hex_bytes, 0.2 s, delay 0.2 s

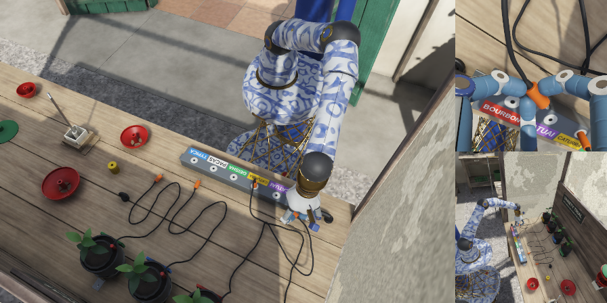R 164 930 388, -6 100 -7, -93 -3 37, 12, tips 0 -14 131, 13 9 133, -13 3 131. Base. Camera 1805, -3 83 55, 100 4 0

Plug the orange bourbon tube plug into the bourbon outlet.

7EE8007858B58E594BFFF80080C8008007F78088007F9803800800800
